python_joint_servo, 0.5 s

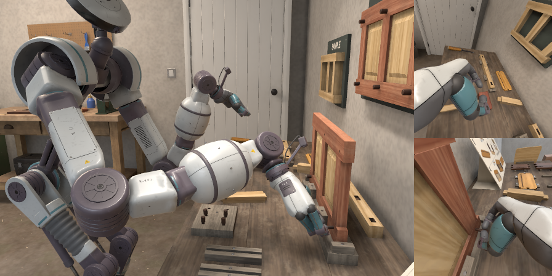R joints 74 38 -51 96 14 -95 141, 864 -293 59, 59 14 -80, 3 -99 -16, 0, tips 24 43 133, 27 69 136, 9 56 79. L joints 49 5 -2 139 -28 -115 89, 646 302 259, 73 -13 -68, -2 -98 18, 12, tips 24 -35 133, 26 -81 136, 9 -54 93. Torso joints 413. Base. Camera 709 -1045 466, -18 96 -22, 98 18 -2
right.servo_j([1.299, 0.669, -0.898, 1.671, 0.241, -1.656, 2.456])
right.gripper.move(0.000)
right.move_thumb(0.024, 0.043, 0.133)
right.move_index(0.027, 0.069, 0.136)
right.move_middle(0.009, 0.056, 0.079)
left.servo_j([0.859, 0.086, -0.032, 2.419, -0.489, -2.009, 1.553])
left.gripper.move(0.012)
left.move_thumb(0.024, -0.035, 0.133)
left.move_index(0.026, -0.081, 0.136)
left.move_middle(0.009, -0.054, 0.093)
torso.move(0.413)
base.move(0.000, 0.000, 0.000)

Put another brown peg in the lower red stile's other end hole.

right.servo_j([1.304, 0.663, -0.897, 1.661, 0.240, -1.654, 2.451])
right.move_thumb(0.025, 0.053, 0.129)
right.move_index(0.029, 0.058, 0.130)
left.move_thumb(0.025, -0.036, 0.133)
left.move_middle(0.009, -0.054, 0.092)
